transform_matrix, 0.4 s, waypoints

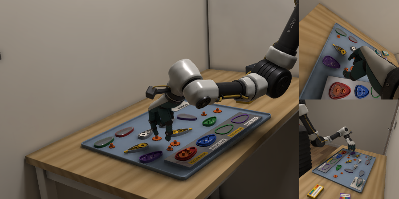R 418 -445 67, 0 1 -100, -6 -100 0, 26, tips 15 19 124, 15 75 125, 6 44 74, -10 40 66, -21 39 60. Base. Camera 1127 418 546, -58 -75 -31, -77 63 -8
matrix: 0.998 -0.063 -0.002 0.418 -0.063 -0.998 0.005 -0.445 -0.002 -0.005 -1.000 0.067; gripper: 0.026; thumb: 0.015 0.019 0.124; index: 0.015 0.075 0.125; middle: 0.006 0.044 0.074; ring: -0.010 0.040 0.066; little: -0.021 0.039 0.060
base: 0.000 0.000 0.000

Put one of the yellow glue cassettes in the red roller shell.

matrix: 0.993 -0.119 0.000 0.449 -0.119 -0.993 0.004 -0.521 0.000 -0.004 -1.000 0.057; ring: -0.010 0.040 0.065; little: -0.021 0.039 0.059
